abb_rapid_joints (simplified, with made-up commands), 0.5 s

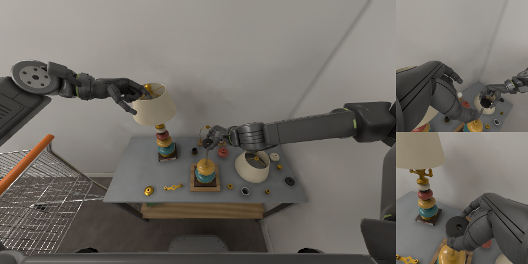R joints 105 45 -121 130 -143 43 -60, 455 -41 335, -4 52 -85, 100 5 -2, 28, tips 14 11 104, 12 65 105, 5 38 52, -9 36 47, -18 35 43. L joints 61 71 -42 115 121 -55 29, 449 164 528, -27 -75 -61, -91 40 -8, 39, tips 13 -4 105, 12 -74 105, 6 -36 62, -8 -34 55, -18 -33 50. Torso joints 827. Base. Head 0 48. Camera 133 1 756, 67 0 -74, 0 -100 0
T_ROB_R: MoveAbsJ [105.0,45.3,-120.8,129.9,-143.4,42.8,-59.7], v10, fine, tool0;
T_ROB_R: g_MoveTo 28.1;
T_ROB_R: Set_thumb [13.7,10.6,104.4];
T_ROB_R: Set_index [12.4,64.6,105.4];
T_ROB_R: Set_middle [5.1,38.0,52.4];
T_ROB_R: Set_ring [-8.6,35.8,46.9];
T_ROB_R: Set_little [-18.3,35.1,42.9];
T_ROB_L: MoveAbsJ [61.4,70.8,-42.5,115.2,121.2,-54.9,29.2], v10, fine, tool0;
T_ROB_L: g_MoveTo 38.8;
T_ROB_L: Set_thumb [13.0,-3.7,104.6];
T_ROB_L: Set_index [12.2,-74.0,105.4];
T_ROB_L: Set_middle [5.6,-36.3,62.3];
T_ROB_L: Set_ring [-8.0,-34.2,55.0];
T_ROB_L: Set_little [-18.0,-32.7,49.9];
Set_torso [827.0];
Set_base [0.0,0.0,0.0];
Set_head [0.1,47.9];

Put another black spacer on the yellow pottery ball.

T_ROB_R: MoveAbsJ [103.2,45.3,-120.6,129.6,-145.3,43.1,-59.2], v20, fine, tool0;
T_ROB_R: g_MoveTo 13.2;
T_ROB_R: Set_thumb [13.9,19.3,103.5];
T_ROB_R: Set_index [13.1,55.6,104.5];
T_ROB_R: Set_middle [5.1,37.7,52.6];
T_ROB_R: Set_ring [-9.0,35.3,47.3];
T_ROB_R: Set_little [-17.9,34.4,43.0];
T_ROB_L: MoveAbsJ [61.3,70.9,-42.5,115.2,121.2,-54.8,29.1], v10, fine, tool0;
T_ROB_L: g_MoveTo 39.1;
T_ROB_L: Set_thumb [12.8,-3.3,104.6];
T_ROB_L: Set_index [12.2,-74.2,105.4];
T_ROB_L: Set_middle [5.6,-37.1,61.5];
T_ROB_L: Set_ring [-8.0,-34.3,55.1];
T_ROB_L: Set_little [-17.7,-32.7,49.5];
Set_base [0.0,0.1,0.0];
